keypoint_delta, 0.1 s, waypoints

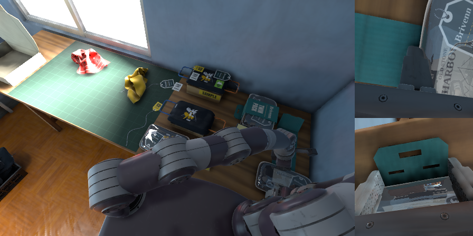R 413 759 93, 2 100 7, -92 -1 40, 94. L 472 754 227, 44 88 -18, -40 1 -92, 0. Base. Camera 780, 0 84 54, 100 0 0

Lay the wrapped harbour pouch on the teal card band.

R499504498502499500502501500 L503504503498500498498500498 B500500500
